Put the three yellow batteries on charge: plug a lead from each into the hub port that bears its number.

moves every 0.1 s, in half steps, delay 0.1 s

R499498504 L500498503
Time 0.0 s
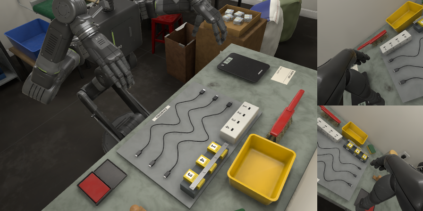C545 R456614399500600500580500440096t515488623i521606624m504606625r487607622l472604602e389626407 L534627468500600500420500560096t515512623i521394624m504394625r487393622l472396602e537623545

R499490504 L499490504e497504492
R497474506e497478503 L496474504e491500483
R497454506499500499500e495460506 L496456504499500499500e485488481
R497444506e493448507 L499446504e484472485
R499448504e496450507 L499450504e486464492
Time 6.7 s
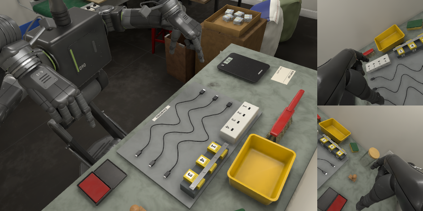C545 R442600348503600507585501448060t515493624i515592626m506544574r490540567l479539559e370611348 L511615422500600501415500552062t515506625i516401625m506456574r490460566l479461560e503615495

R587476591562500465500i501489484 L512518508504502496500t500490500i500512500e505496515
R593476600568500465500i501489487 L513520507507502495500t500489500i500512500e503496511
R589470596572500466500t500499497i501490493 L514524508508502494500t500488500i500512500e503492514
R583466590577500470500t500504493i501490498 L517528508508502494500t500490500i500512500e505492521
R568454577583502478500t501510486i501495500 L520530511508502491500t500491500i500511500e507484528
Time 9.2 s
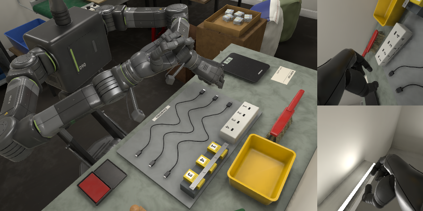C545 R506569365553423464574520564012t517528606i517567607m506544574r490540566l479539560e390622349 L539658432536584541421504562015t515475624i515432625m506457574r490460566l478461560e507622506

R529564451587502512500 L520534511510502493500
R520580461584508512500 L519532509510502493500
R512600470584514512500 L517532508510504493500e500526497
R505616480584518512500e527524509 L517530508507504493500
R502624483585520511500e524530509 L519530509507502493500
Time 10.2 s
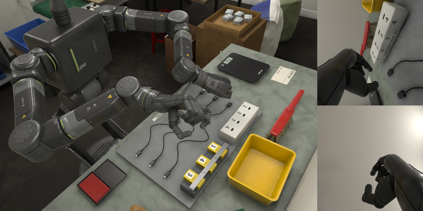C545 R512625345539540417588456519012t517528606i517567607m506544574r490540566l479539560e400632353 L550674435547573550424504565015t515475624i515432625m506457574r490460566l478461560e507630506

R449618526566548517500 L514524508504500496500
R441616538563552520500 L513524507504500496500
R438614538559552522500 L514526508506502497500
R441614535555550521500e518532516 L514524508507502495500
R446612529550544519500e508532512 L513520507505502494500
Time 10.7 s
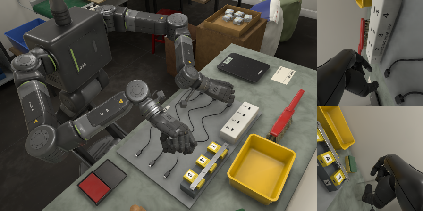C545 R499658352502585447588474461012t517528606i517567607m506544574r490540566l479539560e405642357 L554681437550568553425503566015t515475624i515432625m506457574r490460566l478461560e506633505

R460604520536532514500e499536510 L509518505
R476594514522518509500e495542512 L509514505503500497500
R489578506509508502500e495534509 L506510505
R497562503 L504506504501500499500
R499538501500500500500
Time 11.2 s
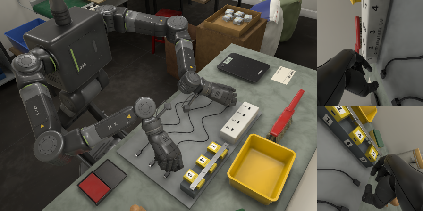C545 R490684358483595474577497436012t517528606i517567607m506544574r490540566l479539560e405651360 L557685438552565555425503566015t515475624i515432625m506457574r490460566l478461560e506635504

hold
L499498501
hold
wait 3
R499496501 L497494503
R497494503
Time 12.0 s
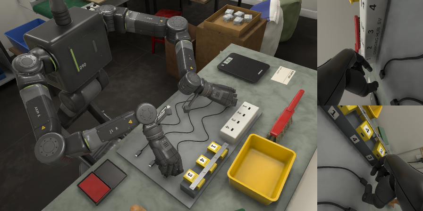C545 R490689358483595474577497436012t517528606i517567607m506544574r490540566l479539560e404653360 L558686438553565555425503567015t515475624i515432625m506457574r490460566l478461560e506636504

hold
hold
hold
R499508499500502500500 L500510500
R497520497500504500500 L499520499501498499500
R499528499 L499528499
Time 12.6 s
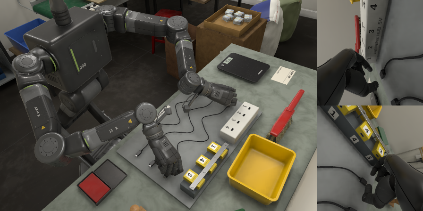C545 R489689358483595474577497436012t517528606i517567607m506544574r490540566l479539560e404653360 L558686438553565555425504567015t515475624i515432625m506457574r490460566l478461560e506636504

R500526500 L499526501
R500520500 L499522501
R499512501 L499514501
R499506501
R499500501 Lt501499500
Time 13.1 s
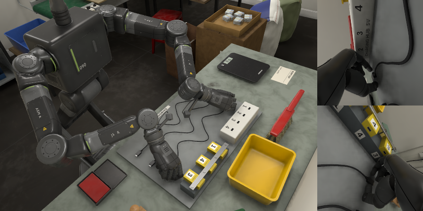C545 R489695357482595474576497435012t517528606i517567607m506544574r490540566l479539560e404656361 L558692437552564556425503566016t514475624i515432625m506457574r490460566l478461560e505639502

Lt502499500
hold
Lt503499500
Rt500504501i500495501 Lt502495500i500504500
hold
Li500504500
Rt501503500i501494500 Lt502494500i500504500
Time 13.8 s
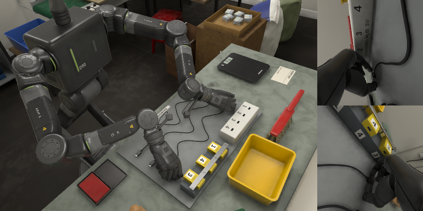C545 R489695357483595474576496435009t517530607i517565608m506544574r490540566l479539560e404656361 L557692437552564557425503566013t513473624i515435625m506457574r490460566l478461560e504639502

R497502503 Li500504500
Ri501494500 Lt502494500i500505500
Rt500502500i501494500 L499502504t502494500i501506500
Rt500502500 Lt502493500i501506500
Rt500499499i500499499 L499502504t502493499i501508499
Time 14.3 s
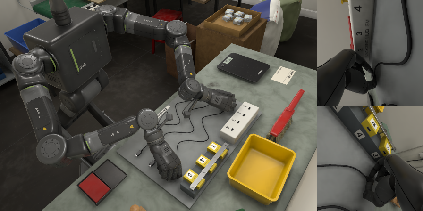C545 R489695357483595474576496435003t518533607i518559608m506544574r490540566l479539560e404656361 L558692437553564556425504566006t513468625i515437626m506457574r490460566l478461560e505639502

Rt500501498i500497498m500500499r500500499l500500499 Lt502497499i501506499
Rt500502498i500496498m500500497r500500497l501500497 Lt502493498i501509497m500500499r500500499l501500499
Lt502491497i502511496m500500497r500500497l501500497
Rt501503499m500500497r500500497
Ri501496499m500500497r500500497l501500497 Lt502490497i502511497m500500497r500500497
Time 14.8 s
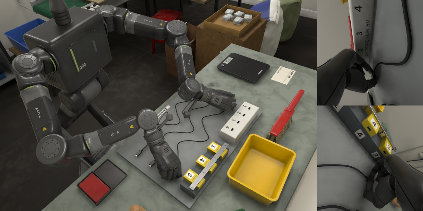C545 R489695357483595474576496435002t518534606i518558607m506544572r490540564l479539558e404656361 L558692437553564556425504566003t513466625i515439626m506456573r490460565l479461559e505639502

Rt500503499m500500497 Lt502491498m500500497r500500497l501500497
Rm500500497r500500497
Rm500500497r500500497l500501498 Lm500500497r500500497
R499500504t500504499i500494498m500500497 L499500504499498501500t502490497i502513496m500500497l500499498
R499490504t500506497i501492496m500500497r499501498l500501498 L499488504496496502500t502485495i503517494m500500497r500499498
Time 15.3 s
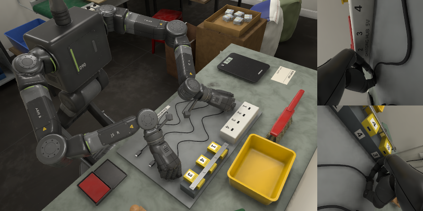C545 R489695357483595474576496435002t518534606i519558608m506544567r491540560l479539554e404656361 L558692437553564556425504566003t514466625i515439626m506456569r490460560l479461555e505639502

R497476503500494500500t501507497m500501498 L499470504492492500500t502484495i503518494m500500497r500499498l500499498
R497458503499480499500i502493496m500501498r500501498l500501498 L500446506476482497500t502486496i502515495m500500497r500499498
R496448502499466499500t500504498i501495498m500501498 L502432504460472496500t502490497i501511497m500500497l500499498e506478514
R497442503500454500500t500503499i501496498m500500499r500501499l500501499 L500426503450464495500t502492498i501509498m500499499r499499499l500499499e505482513
R500440506500446500500m500500501r499502500 L497428497447462495500r499498500l500499500e503484503
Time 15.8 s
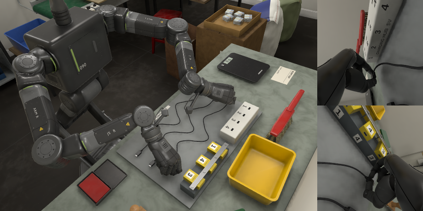C545 R489689358486595472583496445002t518534606i519558608m506545563r490541557l479541552e401653359 L558684438547572551418514555003t514466625i515440626m507456564r490459558l479460552e506637505

R508450512500442500500i500495498l500500501 L495442482445460495500m500500501
R515464519500444500500t500504498m500500501 L492456465445460495500i502510497
R522482526500444500500t501505498i501494497m500500499r500501499l500501500 L487472450445458495500t501490497
R529490530500444500500t500506497i501493496l500500499 L482480440443460494500t501491498
R531496531500444500500t501507497i502492496e504490498 L482484437446460494500t501490497
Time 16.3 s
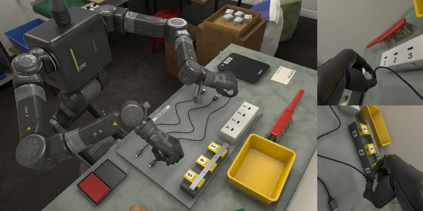C545 R493679361500595468599497490002t518534606i518558608m506545564r490543557l478541552e395647354 L556671431536590526407534512003t514466625i516440627m507456565r490457558l478459552e504636500

R533496536501444499500t501508496 L481484436446460494500t501488497i501511496
R531498534501444499500 L479484437446460494500t501487496i501512496m500499499r500500499l500500499
R531498534500444500500 L479488437445460492500t502485495i502514495e466506436
R534498534500442500500i501492495 L479486437443460494500t503484495i503515495m500499498e464502436
R534500531500442500500 L481488438443460494500t503483494i503517494m500500499r500499499e461498436
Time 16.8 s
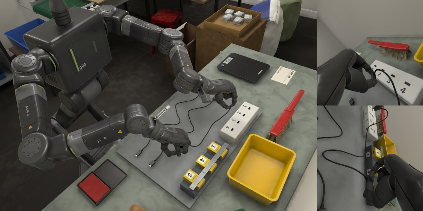C545 R501679369514595472593497537002t518534606i519557608m506545563r490543556l478541551e398646355 L551669413537593495413532463003t513466625i515440626m507455564r490458557l478459552e497639485

R530510517501448499500 L488500448445460495500e464492448
R530518503501452499500 L496514458446462494500e471486457
R527526492500460500500 L506526473452466493500t502486496i502515495e479488470
R524524486499468499500 L509534487462472494500t502490498i501510497e485494481
R519516485499482499500 L508532497477484498500t502489497i502512496e491500489
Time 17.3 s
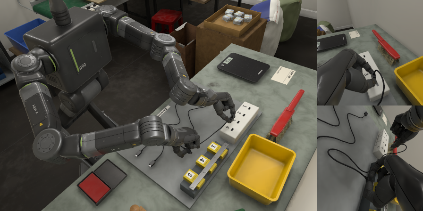C545 R510682372525595482568496573002t518534606i520557608m506545563r490543556l478541551e408646360 L549670399547582467433509427003t514466625i516440626m507455563r490457556l478459551e489637473

R515506490499492499500t500506497i500493496 L501524501489494500500t502489497i501510497e497502494
R507498495i500494497l500501500 Lt502491497i501509497
Rt500503499i500496498 L499502504m500501501r500501501l501500501
R499496501m500500501l501500501 Lm500501502
Rr500499501
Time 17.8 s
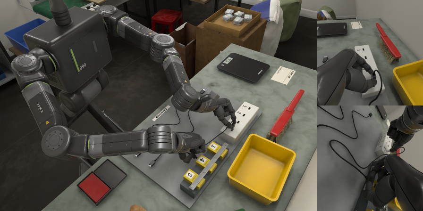C545 R513685369527595483562496579002t518534606i518557608m506545563r490543556l478542551e412647362 L551675398551577462438501421004t514467625i515440626m507455563r490457556l478459551e489637472

hold
hold
hold
L499498507
hold
hold
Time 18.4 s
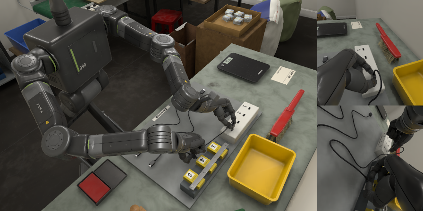C545 R513685369527595483562496579002t518534607i518557608m506545564r490542557l478541552e412647362 L551676398550578462438502421003t514467625i515440626m507456565r490458557l479459552e489637472

hold
R501498501 L499500501
R503498500 L499504501
R506496500 L497508503
R504496498 L499508504
R506496500 L503506508
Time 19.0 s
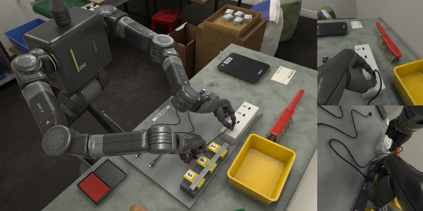C545 R514685368527595483562496579002t518534607i518557608m506545564r490542557l478541552e413647363 L551677398550578462438502421003t514467625i515440626m507456565r490458557l479459552e489638472

R504496498 L506502511
L502500507
Rt500504498m500500501r500500501 L496500499t499490498
Rt500505498i501495497r500501500 L491500492
Ri501494497m500500499r500501499 L490500490
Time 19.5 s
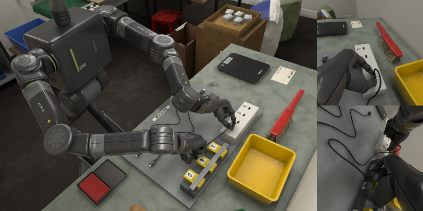C545 R515684368527595483562496579002t518533607i518557608m506545564r490542557l478541552e414646363 L551678398550577462438501421004t515467625i516440626m507456565r490458557l479459552e489639472

Rt500506497i501493496l500500499 L496500499t501489497i502510497
Rt500507497 L502498507t503487496i502512496m500499499
Rt500508496i502492495 L503498508t503486496i502513496r500499499l500500499
Rr500500499 L503498506t502488496i501512496m500499498
Lt501491497i501509497m500500499
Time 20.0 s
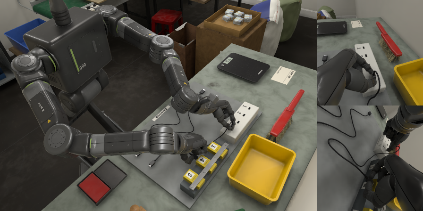C545 R515684368527595483562496579002t519533606i518557608m506545563r490543557l478541551e414646363 L550678398550577462438502421003t513466625i516440626m507455564r490458557l479459552e488639472

Ri501492496 Lt502491497m500501500l500500501
Lm500501501r500501501
hold
hold
R500498500500498500500t501514493i503487492r500500501 Lt502485496i502513496m500500501
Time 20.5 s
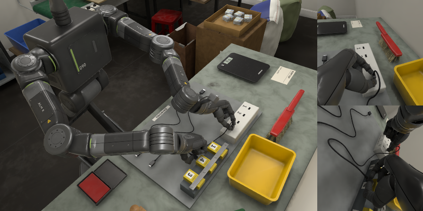C545 R515684368527595483562496579002t519534606i519557608m506545563r490543556l478541551e414646363 L551678398550578462438501421004t513467625i516440626m507456564r490458557l478459552e488639471

R500498500500496500500t501521488i504481487 L500498503t503479493i504519493
R501498499500494500500i505480486 L502500504497500503500i504520493m500500499r500499499l501500499
R503498497500494500500t502522487r500500499 L503504506493500505500i503520492
R505498494 L505506507492500506500m500499498l500500499
R507498493 L503508506493500507500t503478492i501521491r500500499
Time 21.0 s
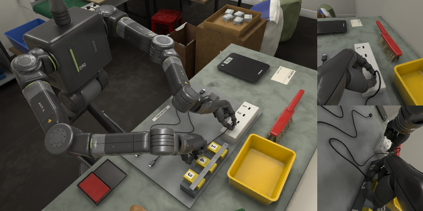C545 R515684368527595485559496581002t519534607i518557608m506545563r490543557l478541551e415646364 L551678398549577460438499421002t514466625i519441626m507456564r490457557l479459552e489639472

R508500491 L503510503500500503500t504474489i503525489
R510500490 L500512500508498494500t505470487i504528487
R510500490 L497514497514498488500t505467485i504531484
L497514494517500488500t505464482i506535481
L500514497t506461479i508538478
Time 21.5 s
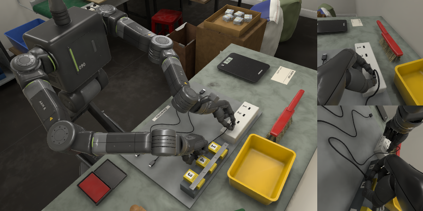C545 R516684367527595485558496581001t521534607i518557608m506545563r490543556l478541551e416646365 L550679398551577462439502421002t514465624i516441626m507455563r490457556l478459551e487639471

Rt498521486i505479485 L503514500501500501500
L504514504495500506500t505462480
L504516504493500507500
hold
R507500493500500500500 L504514501499500504500
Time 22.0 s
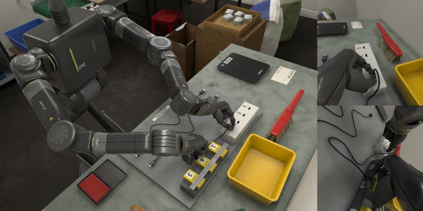C545 R516684367527595485558496581001t521534607i518558608m506545563r490543556l478541551e417646365 L550679398552577463439503421002t515465624i516441626m507455563r490457556l478459551e487640470

hold
L503510500
hold
hold
R510502493500500500500
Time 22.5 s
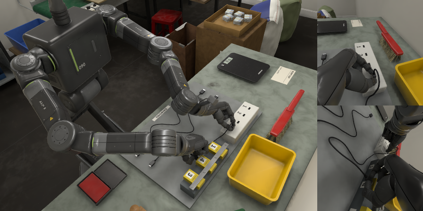C545 R516684367527595485558496582001t521535607i518558608m506545563r490543556l478541551e417645365 L551680398551577462439502421002t515465624i516441626m507455563r490457556l478459551e487640471

R510502493500498500500
R510502493t497520487
R510502493500498500500
hold
hold
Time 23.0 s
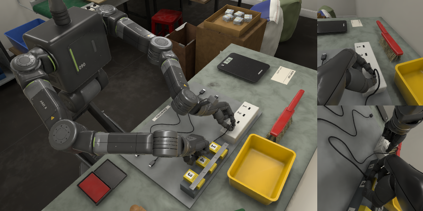C545 R516684366528595485556496583001t521534607i518557608m506545563r490543556l478541551e418645366 L551680398551577462439502421002t515465624i516441626m507455563r490457556l478459551e487640471

hold
R504500498 L501506501
R503500500 L500502503
R500500503 L500498503
R497498503 L500494503
hold
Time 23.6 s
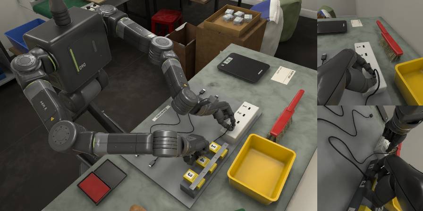C545 R516684366528595485557496582001t521534607i518557608m506545563r490543556l478541551e417645366 L551680398551577462438502421002t514465624i516441626m507455563r490457556l478459551e488640471

L500494503t505465482i507536480
Rt497521486i505479484 Lt503472488i505529486m500500499r499499499l500499499
Lt502480493i503521492r499499498
R499500504 Lt503481493i503520492r500499499
Rt498511494i503488493 L497496503t502490497i502510497
Rt501500500i500499500 Lt500499500i501500500m500500501r500501501l500501501
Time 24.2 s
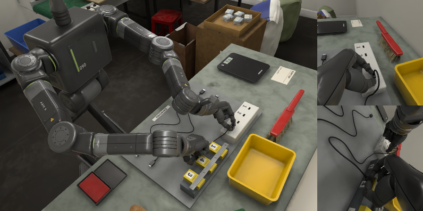C545 R516684367528595485557496582001t520534607i518557608m506545563r490543556l478541551e417645365 L551679398550578462439502421003t513466624i515441626m507455562r490456555l478458550e488640471

R499498504t500499500i498501500 Lt500501500
Rt501499500i494502500 Lt500501500i500499500
Rt500498500i498503500 Lt501502499i500499499
Lt500502499i499498499
Lt500503499i499497499
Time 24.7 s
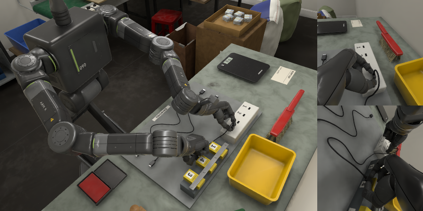C545 R516684367528595485557496582004t521532607i518559609m506545563r490543556l478541551e416646365 L551679398551578462439502421006t513468625i516438626m507455563r490457556l477459551e488640471

Rt499500500i499501499m500499503r500499502l500499501
Rt498501499m500500506r500497503l501497503 Lt501501500i500499500m500502503r500501504l501501502
Ri500500499m500498507r500498506l501498505 Lt501500501i500501500m500501503l501502503
Rt498501500m500500506r500499504 Lm499501507r501503504l501502505
Rm500500505 Lt501499500r500501505l501501503
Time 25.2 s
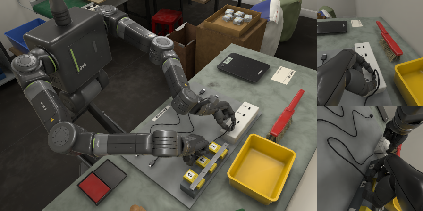C545 R516684367528595485556496582005t519532606i518561608m506544569r490540559l479539554e416646365 L551679398551578462439502421010t514470624i515435625m507456565r490458559l478460553e488640471

Rt499501500m500500502r500500502l500500502 Lt501499500i500501500r500501505
Rt499503500i500497500m500500503r500500505l500500504 Lm500500502l501500502
Rt499505500i500495500 Lm500500502r500500502
Rt499500500 Lm500500502r500500502
Rt500499499i500499499 Lm500500502l500500502
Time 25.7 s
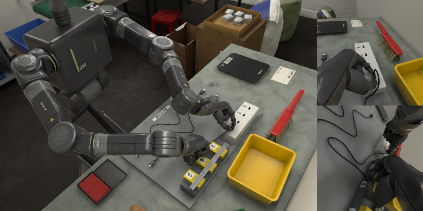C545 R516685367528595485556496582002t518534607i518559608m506543574r490540566l479539559e416646365 L551679398551578462439502421008t515469624i515436625m506457571r490460565l479461557e488640471

Rt501502498i501498498m500500499r500500498l500500499 Lm500500502
Rt501504498i501497498m500500497r500500497l501500497 Lm500500502l500500502
Rt500505498
Rm500500497r500500497l501501497
Ri500497499m500500497r500500497l500500497
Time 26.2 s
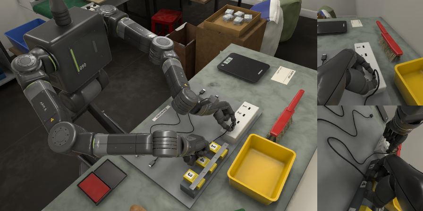C545 R516685367528595485556496582002t518534606i519558607m506543572r490540564l479539557e416646365 L551679398551578462439502421008t515469624i515437625m506457574r490460566l479461559e488640471

Rm500500497
Rm500500497r500500497l500500498
hold
R500498503t501509496i502492496m500501498r499501498l500501499
R501498501t502516491i503486491m500501498l500501499
Rt503521487i504481487m500501498r500501498l500501499
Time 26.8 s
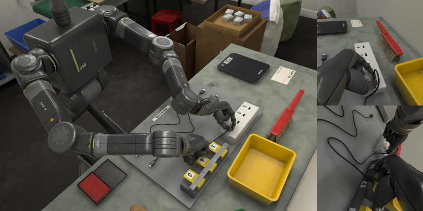C545 R516685367528595485557496582002t518534606i519558608m506544567r490541559l479540554e416646365 L551679398551578462438502421008t515469624i515437625m506457574r490460566l479461560e488640471

R503498500m500500497r500501498l500501498
R506498497t503522486m500500497
R507498495t502522486r500501498
R505498494m500501499
R505500494r500501499l500501499
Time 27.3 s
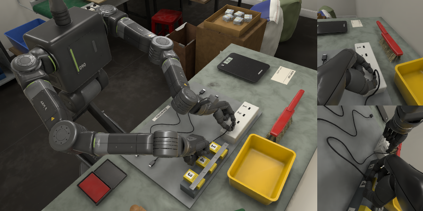C545 R516684366527595486556496583002t520534607i519558608m506544563r490542557l478541552e418645366 L550679398551578462439502421008t515469624i515437625m506457574r490460566l479461560e488640471

R505500494
hold
R505500494
hold
hold
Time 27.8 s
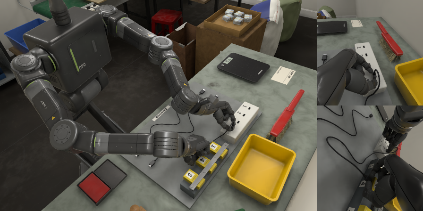C545 R517684366527595486556496583002t520534606i519558608m506545563r490543556l478542551e418645366 L550679398551578462438502421008t515469624i515437625m506457574r490460566l479461560e488640471

R503498497
R501498499
R499498501
R497498503
hold
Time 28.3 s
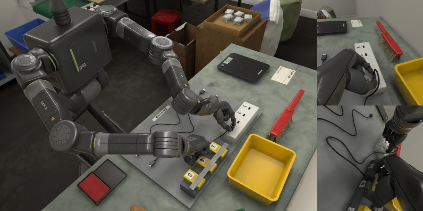C545 R517684366528595485556496582002t520534607i519558608m506545563r490543556l478542551e418645366 L551679398550578462438502421008t515469624i515437625m506457574r490460566l479461560e488640471

hold
Rt500517490i503485491
Rt500506497i501494497
Rt500499500i500501500
Rt500498500
Rt500498500i500502500
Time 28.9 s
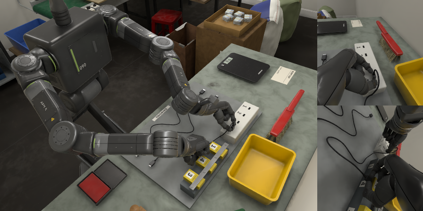C545 R517684366528595485556496582002t520534607i518558608m506545563r490543556l478542551e417645366 L551679398551578462439502421008t515469624i515437625m506457574r490460566l479461560e488640471

hold
hold
hold
R495486506t500498500i499503500 L492484509t500503500i499497500
R490474507t499494501i499508499m500499504r500498503l500499501 L485470516500502500500t500505500i499496500
R485454508500504500500t499495501i499507500m500498507r500498507l501497503 L480456528510508501500i500496500e530478533
